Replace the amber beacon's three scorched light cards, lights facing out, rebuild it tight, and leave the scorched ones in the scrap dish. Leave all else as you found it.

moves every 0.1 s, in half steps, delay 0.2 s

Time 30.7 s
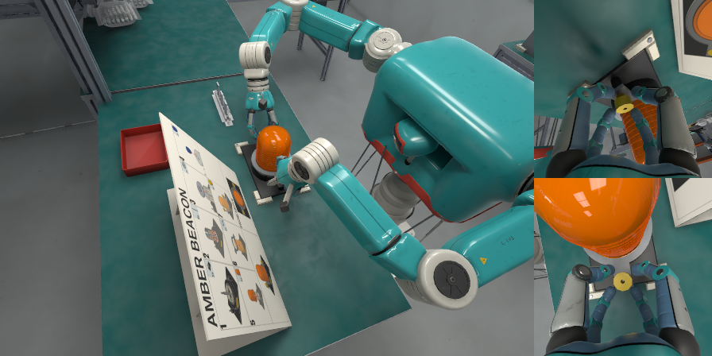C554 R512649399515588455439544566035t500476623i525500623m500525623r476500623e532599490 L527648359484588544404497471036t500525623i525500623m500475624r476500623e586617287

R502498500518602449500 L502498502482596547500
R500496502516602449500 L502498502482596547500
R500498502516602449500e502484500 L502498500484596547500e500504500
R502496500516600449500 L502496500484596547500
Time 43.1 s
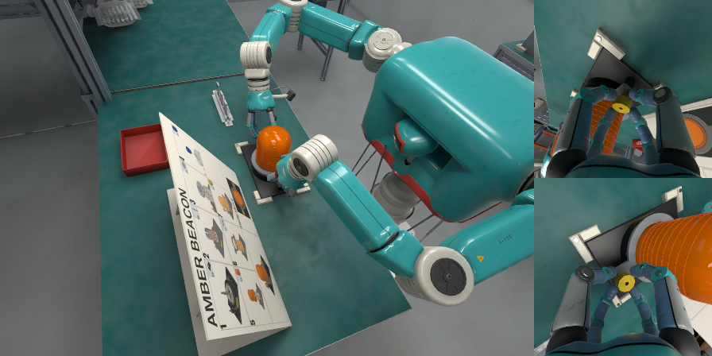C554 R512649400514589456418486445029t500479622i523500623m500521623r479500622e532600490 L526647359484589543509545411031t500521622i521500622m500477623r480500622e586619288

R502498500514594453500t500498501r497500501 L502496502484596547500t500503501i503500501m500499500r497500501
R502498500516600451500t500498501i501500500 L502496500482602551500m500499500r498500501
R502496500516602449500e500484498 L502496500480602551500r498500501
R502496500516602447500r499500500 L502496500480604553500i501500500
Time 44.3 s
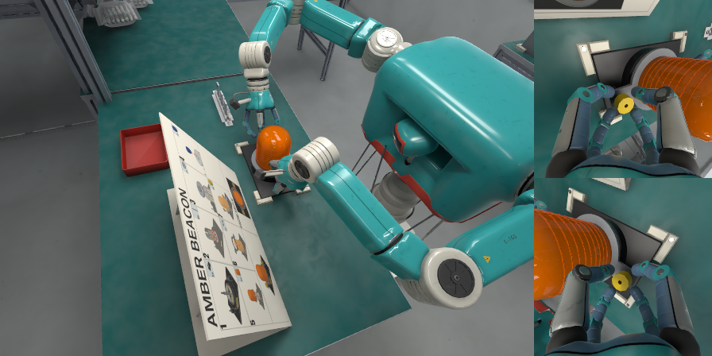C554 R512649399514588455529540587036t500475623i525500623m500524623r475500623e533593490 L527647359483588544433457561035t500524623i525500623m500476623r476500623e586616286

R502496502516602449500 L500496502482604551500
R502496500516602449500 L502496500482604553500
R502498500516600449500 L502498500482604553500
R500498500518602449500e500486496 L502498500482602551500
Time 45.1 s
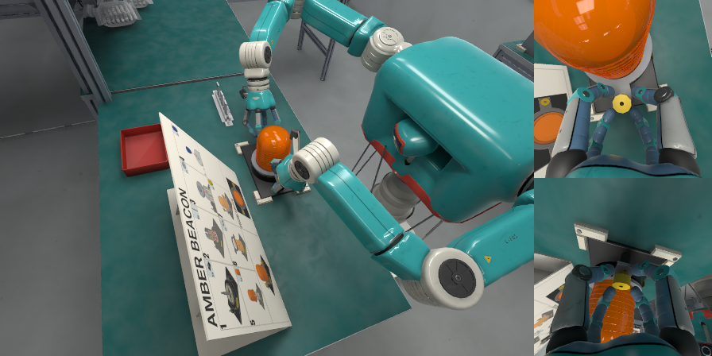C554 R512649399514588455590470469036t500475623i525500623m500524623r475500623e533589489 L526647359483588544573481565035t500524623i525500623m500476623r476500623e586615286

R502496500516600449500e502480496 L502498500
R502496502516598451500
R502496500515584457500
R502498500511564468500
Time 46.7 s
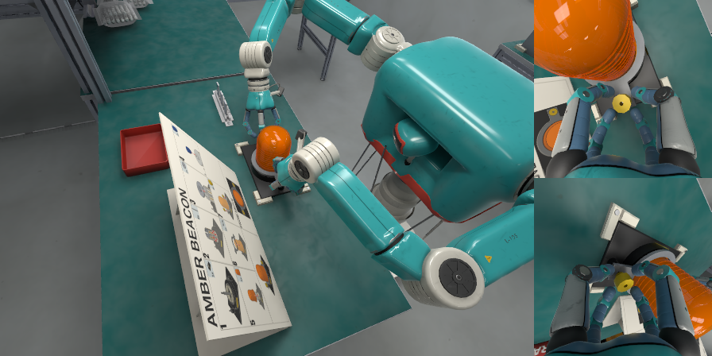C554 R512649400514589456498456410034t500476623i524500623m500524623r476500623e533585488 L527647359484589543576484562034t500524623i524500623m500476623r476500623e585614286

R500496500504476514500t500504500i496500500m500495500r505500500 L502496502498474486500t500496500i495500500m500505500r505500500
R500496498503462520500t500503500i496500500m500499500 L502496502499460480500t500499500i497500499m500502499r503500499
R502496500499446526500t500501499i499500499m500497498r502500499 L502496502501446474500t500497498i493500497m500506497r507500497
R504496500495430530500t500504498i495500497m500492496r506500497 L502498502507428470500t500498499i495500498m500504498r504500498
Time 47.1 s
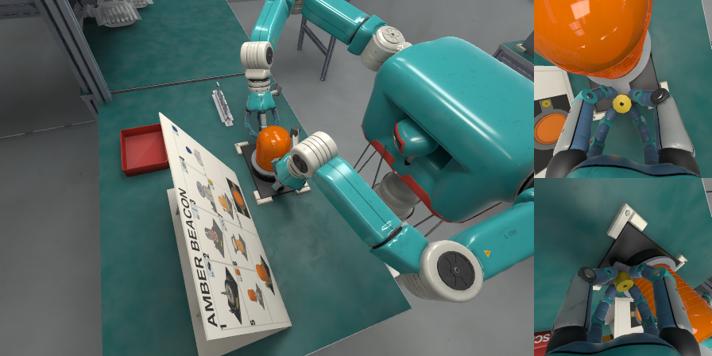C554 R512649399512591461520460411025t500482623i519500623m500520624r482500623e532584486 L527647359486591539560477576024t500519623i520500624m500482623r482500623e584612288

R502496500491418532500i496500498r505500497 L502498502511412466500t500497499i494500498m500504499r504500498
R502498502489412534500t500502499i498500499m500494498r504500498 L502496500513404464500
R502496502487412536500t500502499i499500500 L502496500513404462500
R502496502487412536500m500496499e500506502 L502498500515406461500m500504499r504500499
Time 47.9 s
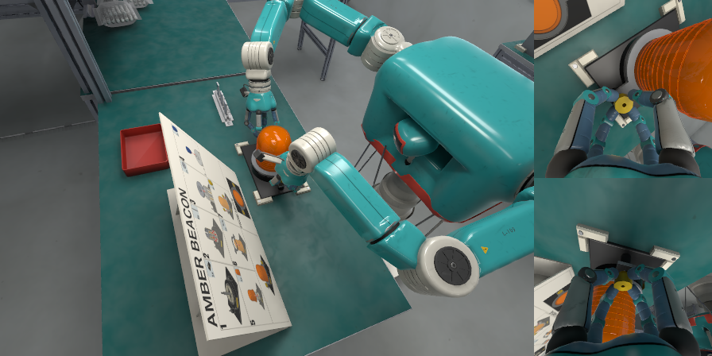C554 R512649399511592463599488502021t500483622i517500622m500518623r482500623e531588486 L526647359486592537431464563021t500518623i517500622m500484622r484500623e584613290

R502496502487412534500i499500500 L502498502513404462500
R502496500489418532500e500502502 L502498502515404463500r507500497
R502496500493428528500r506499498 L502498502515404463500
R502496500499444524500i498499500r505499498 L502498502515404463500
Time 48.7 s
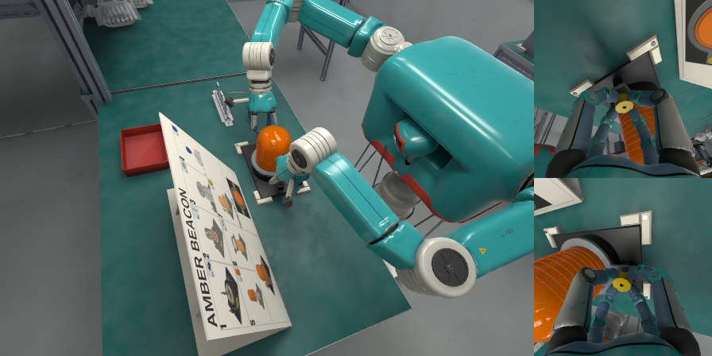C554 R512649399510595470552521583021t500483622i517500622m500517622r483500622e530590484 L527647359486592536424514436020t500517622i516500622m500484622r483500623e584614290

R502494498524496511500 L502498502493458482500i496500499m499506497
R500496500522498509500i498499499r503499499 L502496502485472484500t500498500m499506497
R502496500518498505500i498499499r503499499 L502496504480484487500m498506497
R502498500512500504500i498499499r503499499 L500496504476490487500m498506497r508500496
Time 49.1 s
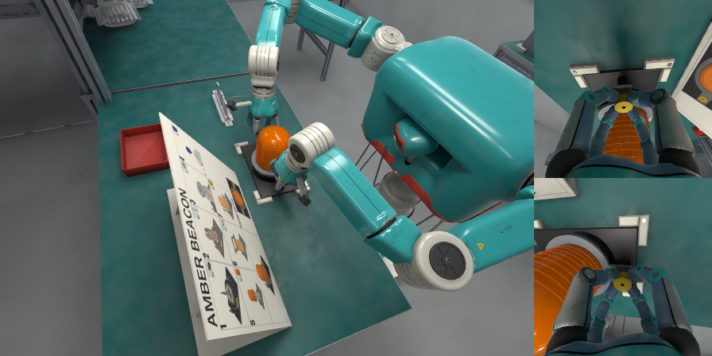C554 R512648399504599488546509588021t500483622i517500622m500517623r483500622e526588476 L527647359489595529453521414020t500517622i516500622m500484622r483500623e582611294

Ri498499499r503499498 L502496504474494489500m498505497
Ri498499499m499499500r504499498 L502496504476498491500t500497499m498505498
Rt500503499i497499499m499498499r505499498 L502496502482500493500m498505498
Ri496498498m499497499r505499498 L502496500490502496500i497500499m498505499
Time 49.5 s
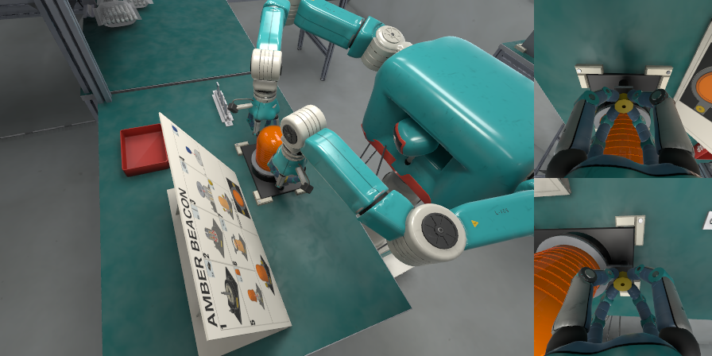C554 R512649399502600493546505589021t500483622i517500621m500517623r483500622e525587473 L526647360496599511459508409020t500518622i516500623m500484622r483500622e579605303

Rt500504498i496498498m499497499r506498498 L502496500496502498500m498505498
Ri496498498m499497499r506498498 Lm498505498
Rt500503498i498498499m499499499r504498498 Lm498505498
R500496502t500504498i495498498m499496498r507498497 Lm498505498
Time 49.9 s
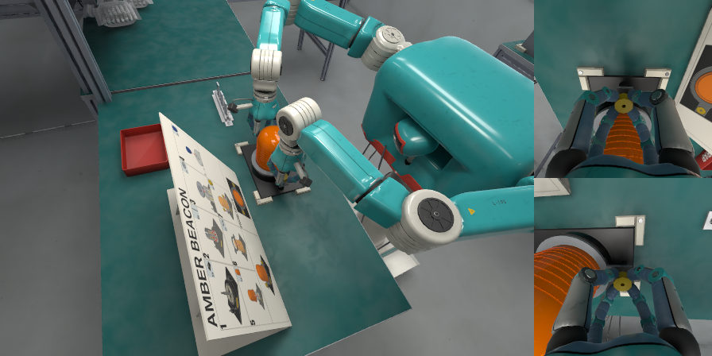C554 R512649399502600493546505589020t500483622i516500621m500517623r483500622e525587473 L526647360498600507459505409020t500518622i517500623m500484622r483500622e578604306

R500492502t500506497i493498497m499494497r509498496 Lm498505498
R502488502i493498496m499493497r509498496 Lm498505498
R502486502i493498497m499494498r509498496 Lm498505498
R502486500t500504499i496498499m499498500r506498498 Lm498505498
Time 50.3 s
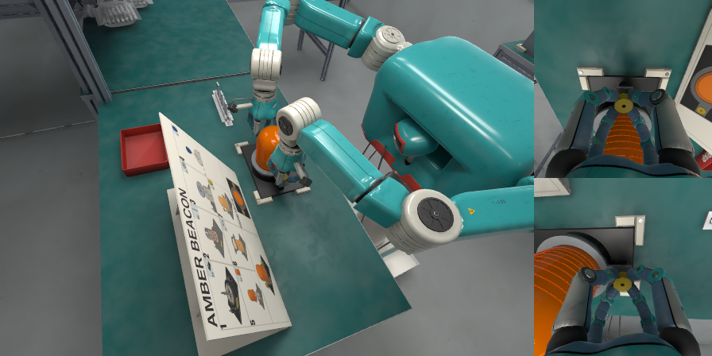C554 R512648399502600493546505589020t500484622i516500621m500517622r483500622e525587473 L526647360498600507459505409020t500518622i517500623m500484622r483500622e578604306

R500486500i497498499m499498500r506498498 Li497501499m498505498r507501497
R502486500i496498498m499497499r506498498 Li497501499m498505498r507501497
R502490500t500504498i495498498m499496498r506498497 Lm498505497r507501497
Ri495498498m499496498r507498497 Li497501499m498505498r507501497
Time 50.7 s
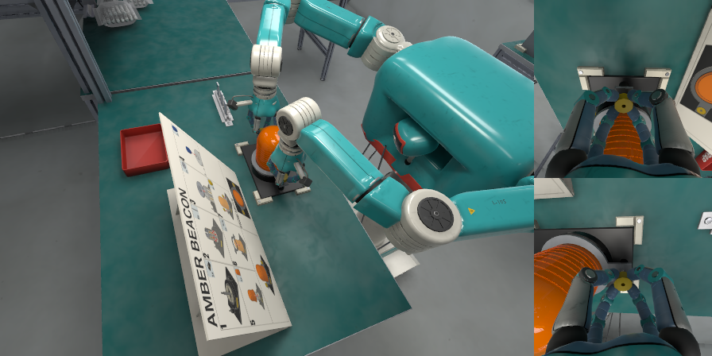C554 R512646399502600493546505589020t500484622i516500621m500517623r483500622e525586473 L526647360498600507459505409020t500518622i517500623m500484622r483500622e578604306

Ri495498498m499496498r507498497 Li497501498m497505497r507501497
Ri494498497m499496498r507498497 Li497501498m497504498r507501497
Ri494498497m499496498r507498497 Lt500495498i495501498m497506497r511501495
Ri494498497m499497498r507498497 L502492498t500494497i493501497m497508496r512501494
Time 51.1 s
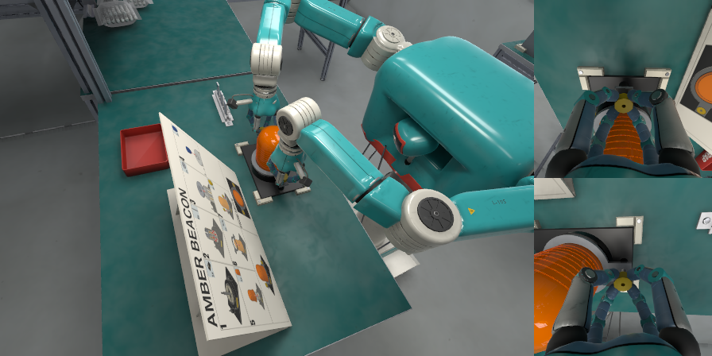C554 R512645399502600493546505589020t500484622i516500621m500517622r484500622e525586473 L526647360498600507459505409020t500518623i517500623m500484622r483500622e578604306

Rt500505498i495498498m499497499r507498497 L502488498i493501497m497509496r513501494
Ri495498498m499496499r507498497 L504486500t499494497i493501497m497509496r512501494
Ri494498498m499496499r508498497 L502486500i495501498m497507497r510501496
Rt500505497i494498497m499495498r508498496 L502486500i493501497m497508496r511501495
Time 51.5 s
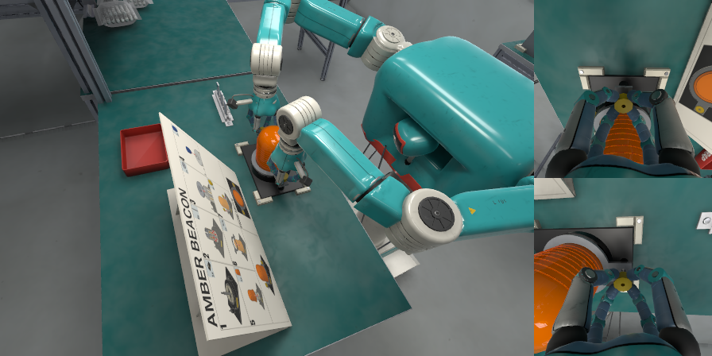C554 R512645399502600493546505589020t500484622i516500621m500517622r484500622e525586473 L526645360498600507459505409019t500517622i516500623m500485622r484500622e578603306

Ri493498497m499495498r508498497 L502486500i493501497m497508496r512501494
Ri493497496m499495498r508497496 Lt500496498i497501499m497505498r509501496
Ri493497497m499495498r508497497 Li497501499m497505498r509501496
Rt500506498i493497497m499495498r509497496 Li497501499m497505498r509501496
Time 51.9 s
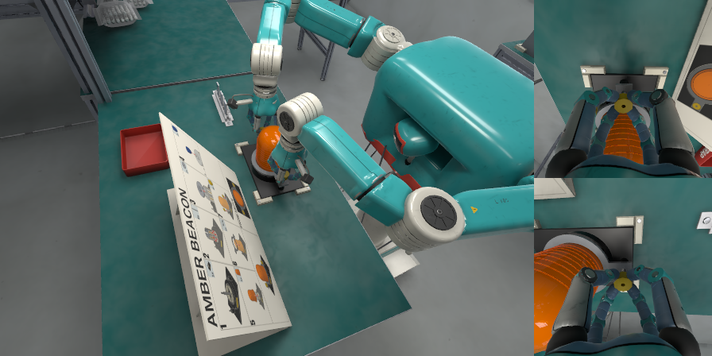C554 R512645399502600493546505589020t500484622i516500621m500517622r484500622e525586473 L527644360498600507458505409019t500517622i517500623m500485622r484500622e578602306

Ri493497497m499495498r509497496 Li497501499m497505498r509501496
R502496500i493497497m499494498r509497496 L502494500i497501498m497505497r509501496
R498486502t500506497i492497497m498494498r509497496 L502486498500502500500i497501498m497505497r509501496
R492476502500504500500i492497497m498494498r509497496 L504476494500508500500i496501498m497505497r509501496
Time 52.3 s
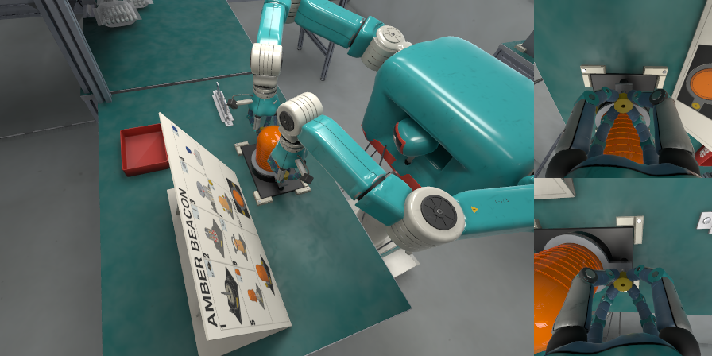C554 R512645399502600493546505589019t500484622i516500621m500517622r484500622e525586473 L527643360498600507458505409020t500517622i517500623m500484622r484500622e578602306

R472478503500510500500i492497497m498495498r509497496 L505478484500520500500i496501499m497505498r509501496
R446486504500518500500i492497496m498495497r509497496 L509486470498536500500i497501499m497505498r509501496
R414492507502528500500i492497496m498495498r509497496 L512494450498556500500i496501499m497505498r509501496
R390496510502536500500i492497496m498495498r509497496e489504470 L518498437498574500500i496501499m497505498r509501496
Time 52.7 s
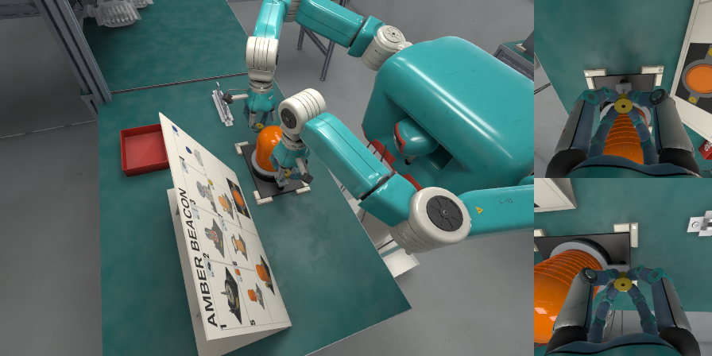C554 R506642399502600493552505585019t500484622i516500621m500517623r484500622e525585472 L527640356499600506445505416020t500517622i517500623m500484622r484500622e579600303

R384502510502540500500i493497496m498495498r509497496e484506457 L518504433498582500500i496501499m497505498r509501496
R390506508502540502500i493497496m498494498r509497496 L518510439496582500500i496501498m497506498r509501496
R418520507502534502500i493497496m498495498r509497496 L512526456498570500500t500495497i494501497m497507497r510501495
R450534506502528502500i493497497m498495498r510497496 L507540476498556500500t500495498i495501498m497506498r509501496
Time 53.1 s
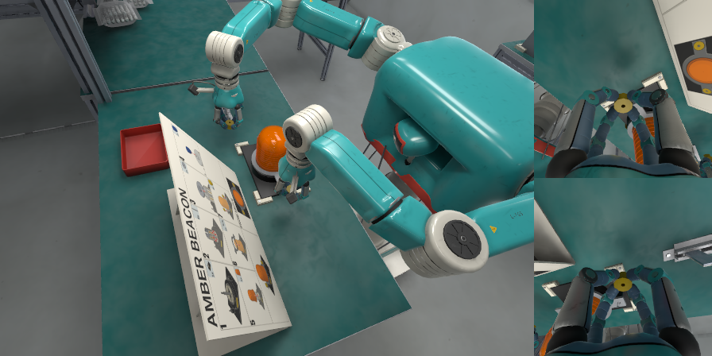C554 R482643402501600495574503567019t500484622i516500621m500517623r484500622e522587464 L531641342501600504409503459020t500517622i517500623m500484622r484500622e582601292

R478552503502520502500i493497497m498495498r510497496 L506554492498538500500t500496498i497501499m497505498r509501496
R494558500502512502500i493497497m498495498r509497496 L504556500500524500500i497501499m497505498r509501496
R502548500500506502500i492497497m498495498r509497496 L502546500500512500500i496501499m497505498r509501497
R504530500i492497497m498495498r509497496 L502528502i496501499m497505498r508501497
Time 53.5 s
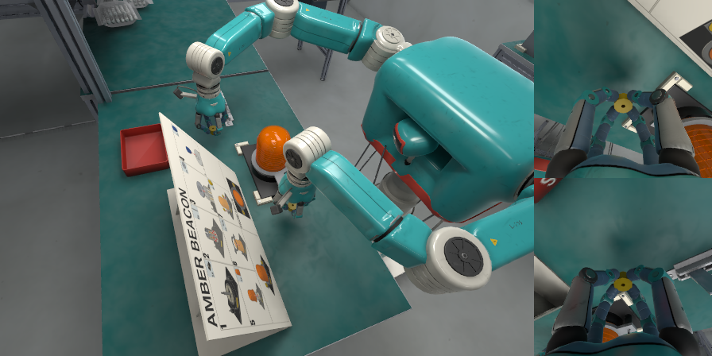C554 R475653402500600496584502555019t500484622i516500621m500517623r484500622e521592460 L532652339502600503401503489020t500517622i517500623m500484622r484500622e583607289

R502514502i492497497m498495498r509497496 L502512502i496501498m497505498r509501496
Ri492497496m498495498r509497495 Li496501498m497505498r509501496
Ri492497496m498495498r509497495 Li496501498m497505498r509501496
Ri492497496m498495498r509497496 Li496501499m497505498r509501496
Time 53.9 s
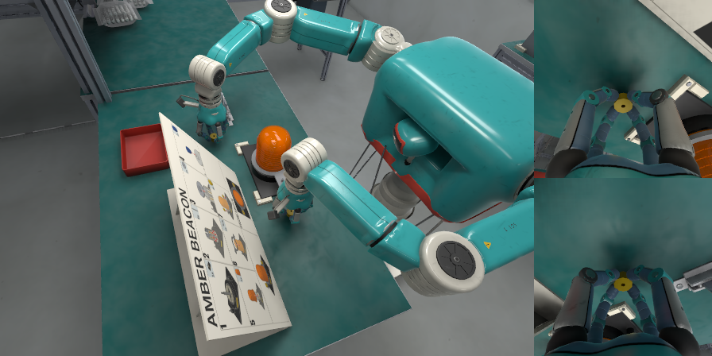C554 R475658402499600496584503554019t500484622i516500621m500517623r484500622e520594461 L532657339502600502400503491020t500517622i517500623m500484622r484500622e584609289

R502496500i493497496m498495498r509497496 Li496501499m497505498r509501496
R502500500i493497496m498495498r509497496 Li496501499m497505498r509501496
R502506500i493497497m498495498r510497496 Li496501498m497505498r509501496
R502508500i493497497m498495498r510497496 Li496501498m497505498r509501496
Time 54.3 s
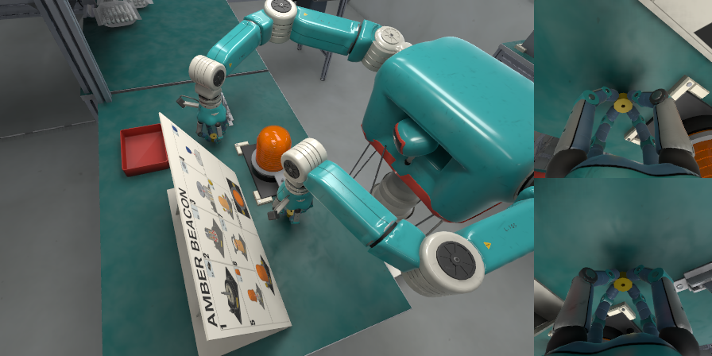C554 R475658402499600496584503554019t500484622i516500621m500517623r484500622e520595461 L532657339502600502400503491020t500517622i517500623m500484622r484500622e584609289

R500508500i493497497m498495498r510497496 Li496501498m497505498r509501496
Ri493497497m498495498r509497496 Li496501499m497505498r509501496
R502496500i493497497m498495498r509497496 Li496501499m497505498r509501496
R502496502i493497497m498495498r509497496 Li496501499m497505498r509501496
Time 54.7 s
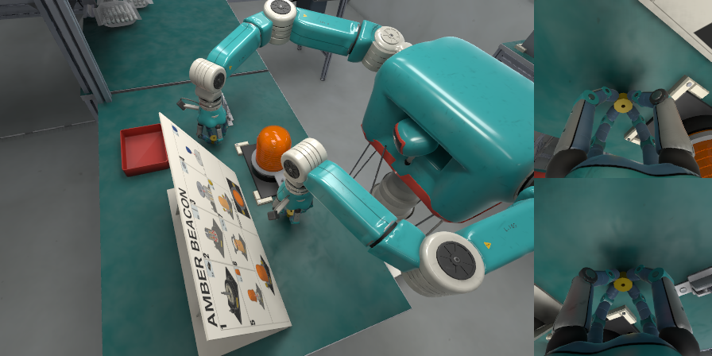C554 R475660402499600496584503554019t500484622i516500621m500517623r484500622e520595460 L532656339502600502400503491020t500517622i517500623m500484622r484500622e584609289

Ri493497497m498495498r509497496 Li496501498m497505498r509501496
Ri493497497m498495498r509497496 Li496501498m497505498r509501496
Ri493497497m498495498r509497496 Li496501498m497505498r509501496
Ri493497497m498495498r509497496 Li496501499m497505498r509501496
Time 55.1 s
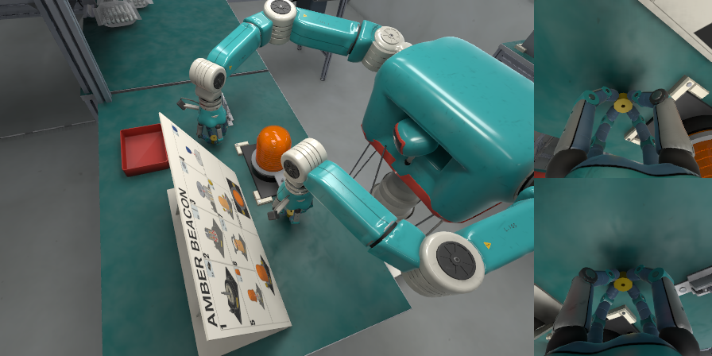C554 R475660402499600496584503554019t500484622i516500621m500517623r484500622e520595460 L532657339502600502400503490020t500517622i517500623m500484622r484500622e584609289

Ri493497497m498495498r509497496 Li496501499m497505498r509501496
Ri493497497m498495498r510496496 L502500500i496501499m497505498r509501496
Ri493497497m498495498r510496496 L502506500i496501498m497505498r509501496
Ri493497497m498495498r510496495 L502508500i496501498m497505498r509501496
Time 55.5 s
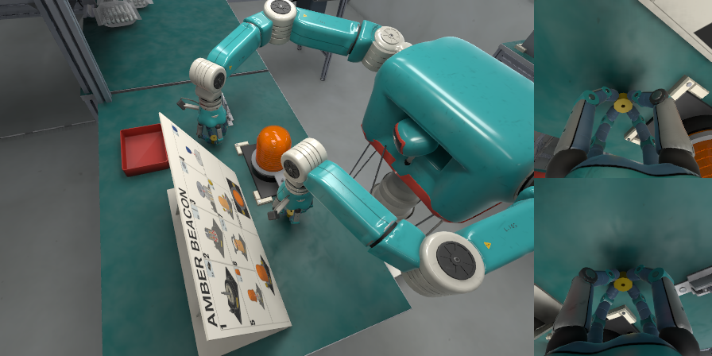C554 R475660402499600496584503554019t500484622i516500621m500517623r484500622e520595460 L532657339502600502400503491020t500517622i517500623m500484622r484500622e584609289

Ri493497497m498495498r510496495 L502508502i496501498m497505498r509501496
Ri493497497m498495498r510496495 L502506502i496501498m497505498r509501496
Ri493497497m498495498r509496496 L502496500i494502498m497506497r509501496
Ri493497496m498495498r509496495 Li494502498m497506497r509501496
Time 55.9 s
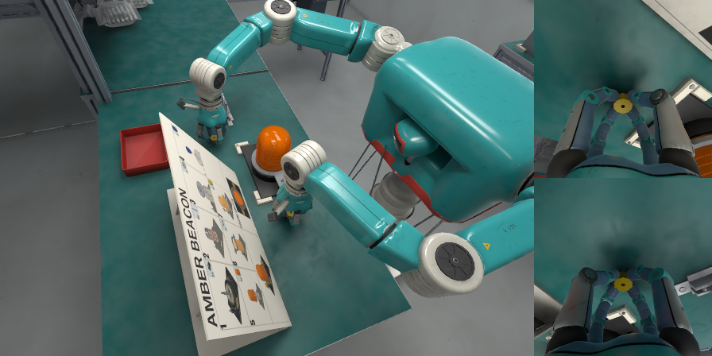C554 R475660402499600496584503554019t500484622i516500621m500517623r484500622e520595460 L532658339502600502400502490019t500517622i517500623m500484622r485500622e584610289

Ri493497497m498495498r509496495 Li494502498m497506497r509501496
Ri493497497m498496498r510496495 Lt500495498i494502497m497506497r509502495
Ri493497497m498496498r510496496 Li494502497m497506497r509502495
Ri493497497m498495498r509496496 Li494502498m497506498r509502496
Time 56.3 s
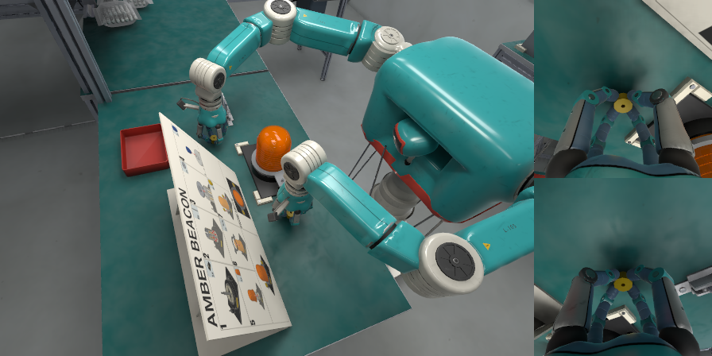C554 R475660402499600496584503554019t500484622i516500621m500517623r484500622e520595460 L532658339502600502400503491019t500517622i517500623m500485622r485500622e584610289

Rt500504498i495498498m499497499r506498498 L500496502t500497499i497501499m498504499r506501498
Rt500501500i499500500m500499500r501500500 Lt500499500i499500500m500501500r501500500
Rt500499500i501500500m500501500r499500500 Lt500501500i501500500m500499500r499500500
Rt500497500i503500500m500503500r498500500 Lt500503500i503500500m500497500r498500500
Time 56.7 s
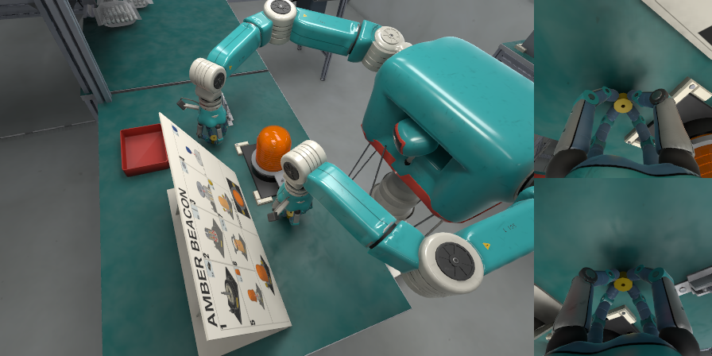C554 R475660402499600496584503554020t500484622i517500621m500517623r483500622e520595460 L532658339502600502400503491020t500518622i517500623m500484622r484500622e584610289

Rt500496500i504500500m500504500r497500500 Lt500504500i504500500m500496500r497500500
Rt500493500i507500501m500507500r493500500 Lt500504500i504500500r496500500
Rt500485500i516500501m500515500r484500500 Li504500500m500495500r495500500
Rt500478501i524500502m500522501r477500501 Lt500502500i503500500m500496500r495500500
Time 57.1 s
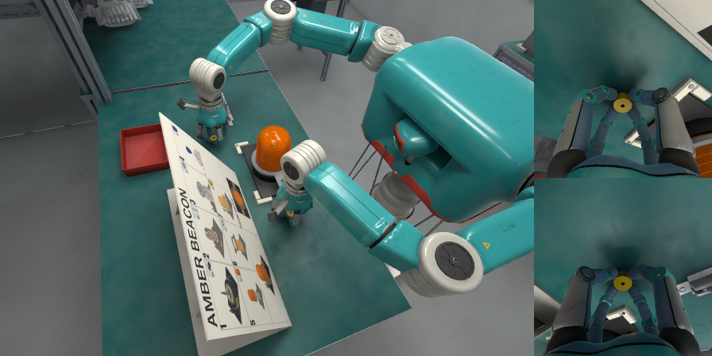C554 R475660402499600496584503554029t500479622i521500621m500521623r480500622e520595460 L532658339502600502400503491028t500522622i521500623m500481623r481500622e584610289

Rt500474501i529500502m500527501r472500501 Li503500500m500496500
Rt500472500i531500501m500529500r471500500 Lt500502501r497500501
Rt500478500m500523500r477500500 Lm500498501
Rm500515499
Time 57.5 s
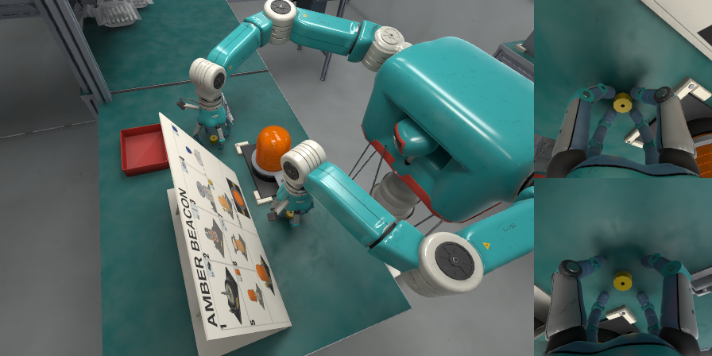C554 R475660402499600496584503554084t500451624i550500624m500548624r452500624e520595460 L532658339502600502400503491034t500524622i524500623m500477623r476500623e584610289

Ri505500499m500507499r493500499
hold
hold
hold
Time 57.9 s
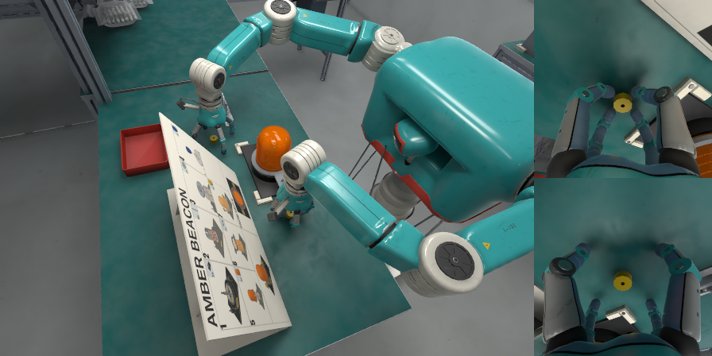C554 R475660402499600496584503554111t500437624i562500623m500562623r438500623e520595460 L532658339502600502400503491036t500525623i525500623m500475623r475500623e584610289

L502490500
L502468500
L502440502
R502494500 L500410502
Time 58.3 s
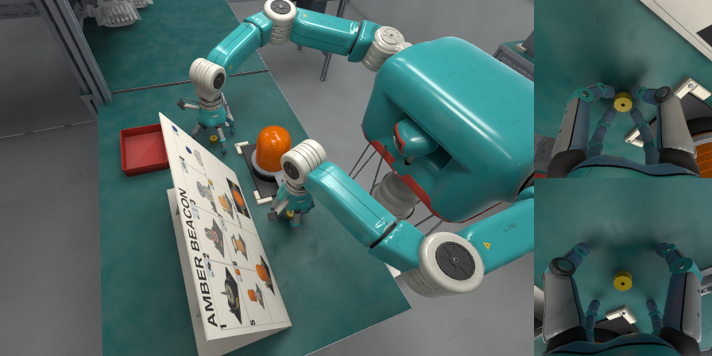C554 R475660402499600496584503554112t500437624i563500623m500563623r437500623e520595460 L532655339503600503400503490036t500525623i525500623m500475623r475500623e584609289

R502488500 L506398496
R502470500 L515404481500502500500e509434484
R504448500500498500500 L533422463500506500500e527428459
R510422496500490500500 L556440438500510502500e546440430
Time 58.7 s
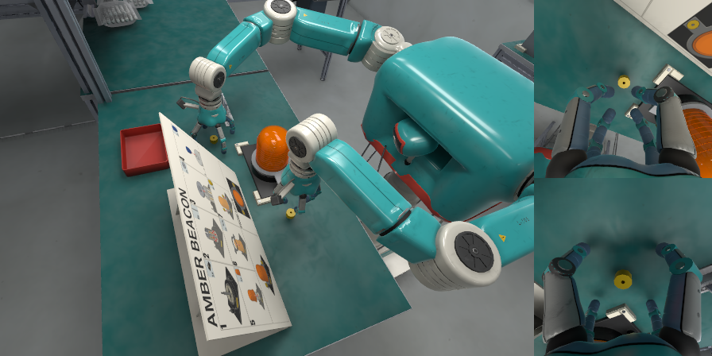C554 R475657402499600496584503554112t500437623i563500623m500563623r437500623e520594461 L533636337502600502400502491036t500525623i525500623m500475623r475500623e584597288

R518402493500484500500 L575456419500512502500
R526390489502478502500 L585470407498512500500
R531388485502470502500e506474498 L587472405498514500500e587474411
R545400478502460500500e510460494 L587474407498514500500e597470419
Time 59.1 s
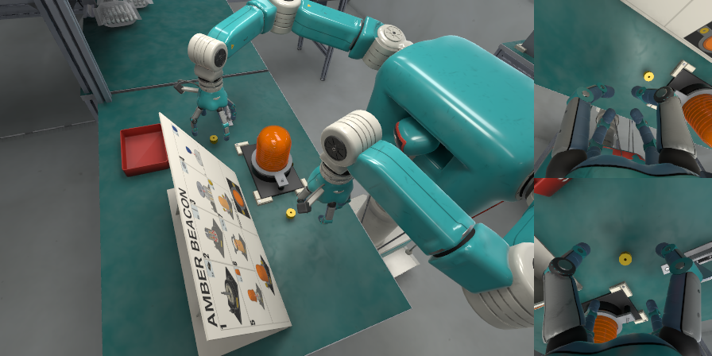C554 R478638401499600496578503563112t500437623i563500623m500563623r437500623e522585461 L547627321501600502400501499036t500525623i525500623m500475623r475500623e596588270

R561422472502450500500 L587474407500514500500e601480426
R581444461502438502500 L587474405500514500500
R594472455502430500500 L587476407498514500500
R602488448502424500500 L581478413498512500500
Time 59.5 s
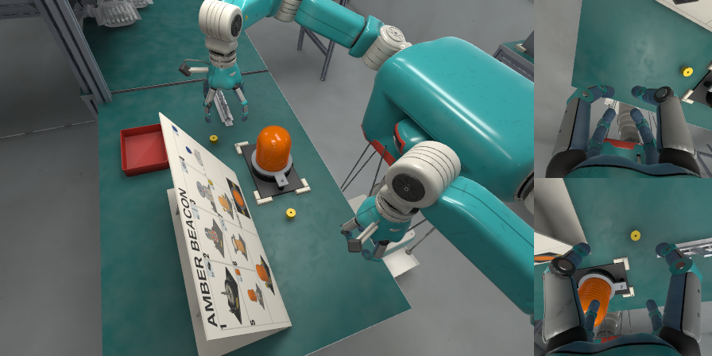C554 R490621394499600497550503587112t500437623i563500623m500563623r437500623e524578459 L566622301500600501400500510036t500525623i525500623m500475623r475500623e618583254

R602498448502424500500 L569480426498510500500
R594504453502430500500 L550484446498508498500
R577510463502442500500 L531488467500506498500
R551516474502462498500 L514494486
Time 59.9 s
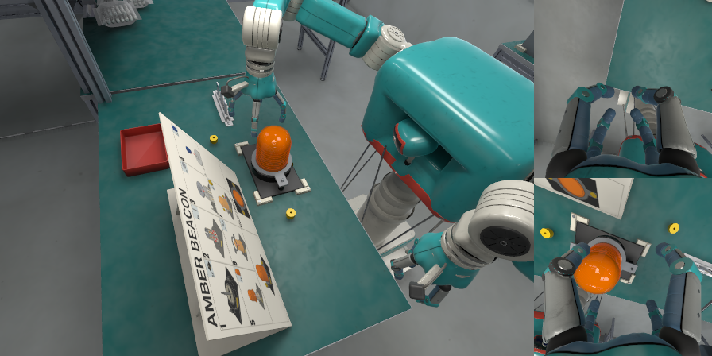C554 R511621383500600499497501600112t500437623i563500623m500563623r437500623e523577455 L581618285500600500402500517036t500525623i525500623m500475623r475500623e638583246

R530516487500480498500
R512508496500492500500
R504500500500498500500
hold
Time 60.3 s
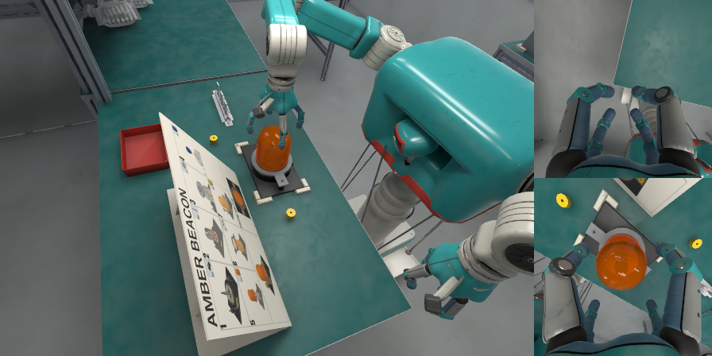C554 R519624379500600500478500598112t500437623i563500623m500563623r437500623e522579451 L582618283500600500402500519036t500525623i525500623m500475623r475500623e641582246

L502498500
hold
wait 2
R502514500
R502532498
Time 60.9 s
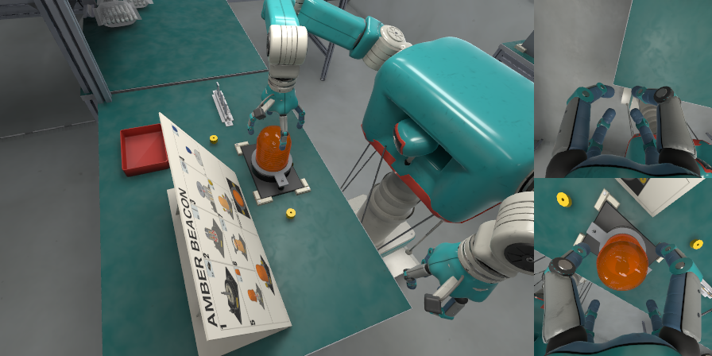C554 R519624379501600500478500597112t500437623i563500623m500563623r437500623e522579451 L582618283500600500402500519036t500525623i525500623m500475623r475500623e641582246

R502546500
R502550500
R502544500e496516502
R502532500
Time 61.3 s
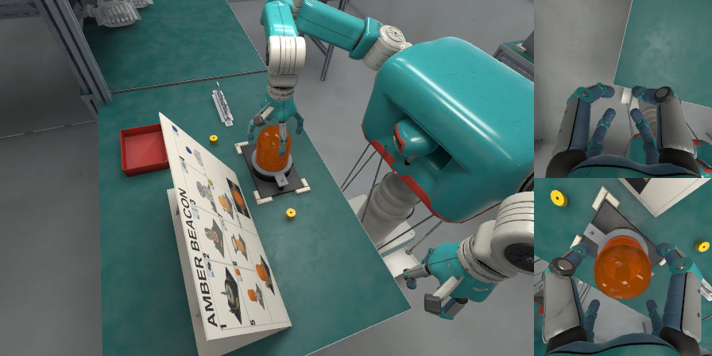C554 R519632379501600500478500598112t500437623i563500623m500563623r437500623e521583451 L582618283500600500402500519036t500525623i525500623m500475623r475500623e641582246

R502514502
R502504502
hold
hold
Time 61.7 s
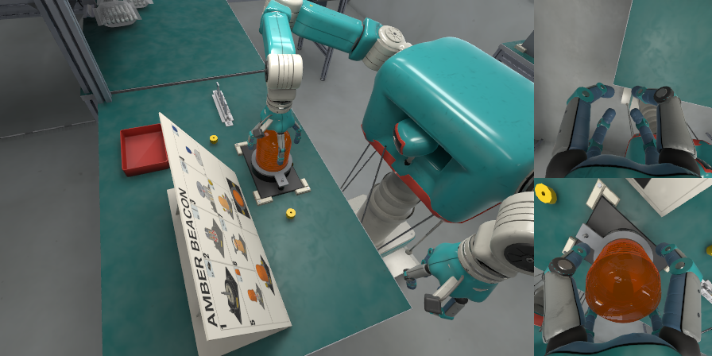C554 R519638379501600500478500598112t500437623i563500623m500563623r437500623e521584452 L582618283500600500402500519036t500525623i525500623m500475623r475500623e641583246

Rt500505500i496500500m500496500r505500500
Rt500513500i488500500m500488500r513500500
Rm500488500
Ri489500500m500488500r511500500
Rt500504500i495500500m500495500r505500500
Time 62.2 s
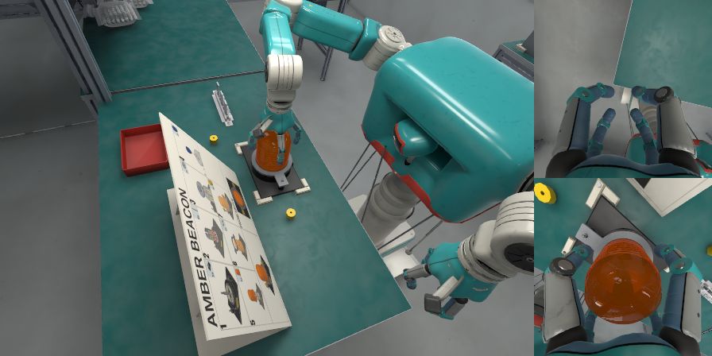C554 R519638379501600500478500598097t500445624i556500623m500556623r445500623e521584452 L582618283500600500402500519036t500525623i525500623m500475623r475500623e641583246

Rt500492500i499500500m500499500r502500500
Rt500497500i492500500m500492500r509500500
Rt500504500i484500499m500484499r516500499
Rt500510500i480500498m500481498r520500498
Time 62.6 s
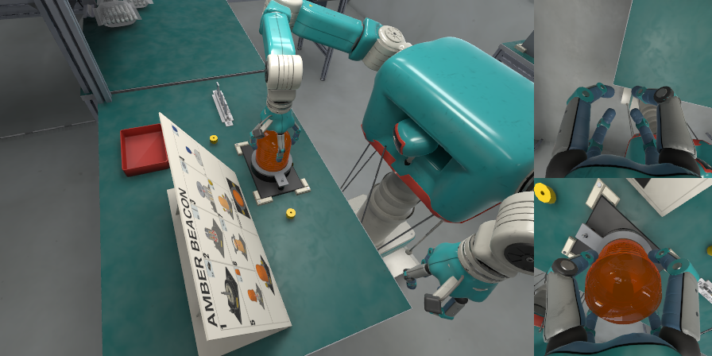C554 R519638379501600500478500598092t500446624i552500623m500551623r449500623e521584452 L582618283500600500402500519036t500525623i525500623m500475623r475500623e641583246

hold
Rm500482498
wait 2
R502486500
R502470500
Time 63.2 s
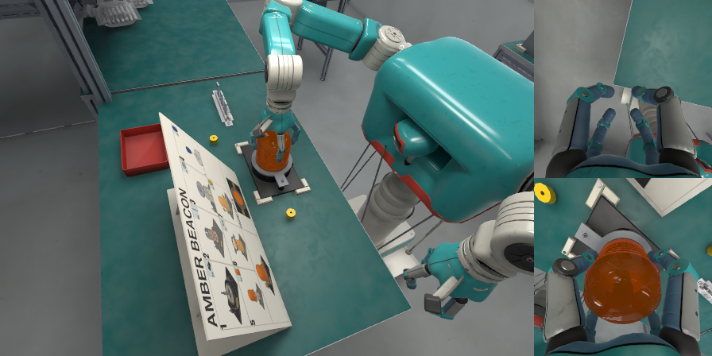C554 R519638379501600500478500598087t500448624i550500623m500549623r451500623e521584452 L582618283500600500402500519036t500525623i525500623m500475623r475500623e641583246

R502456500500500502500
R502448500
R502434502
R502420502
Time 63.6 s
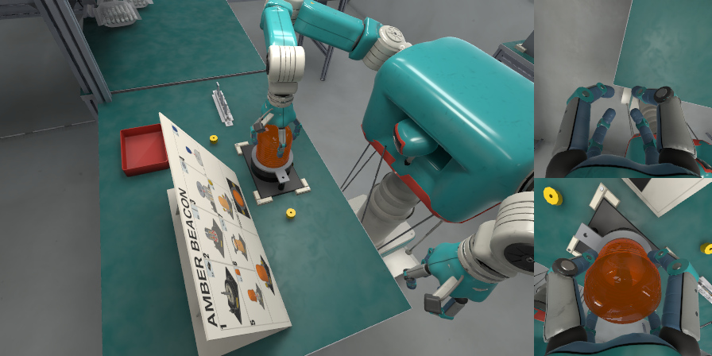C554 R519631379500600500478500598087t500448624i550500623m500549623r451500623e522581451 L582618283500600500402500519036t500525623i525500623m500475623r475500623e641583246

R502414502
R502418504
R503434518500492500500
R501452538500480500500r519501498
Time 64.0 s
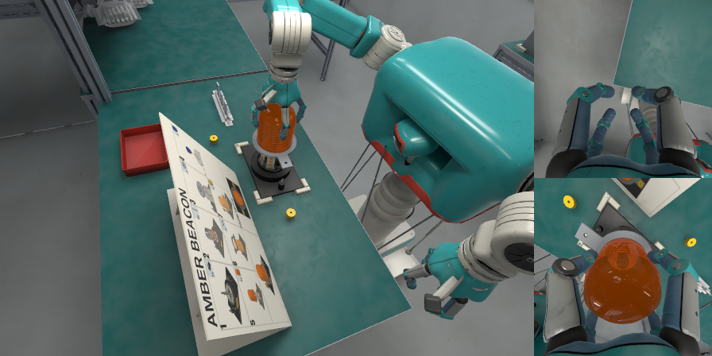C554 R519614379500600500478500598087t500448624i550500623m500549623r451500623e524574450 L582618283500600500402500519036t500525623i525500623m500475623r475500623e641583246

R502468564500472500500r519501498
R501480584502468500500r519501498
R501490596502468500500r519501498e521502591
R502494600500470500500i481501498r519501498
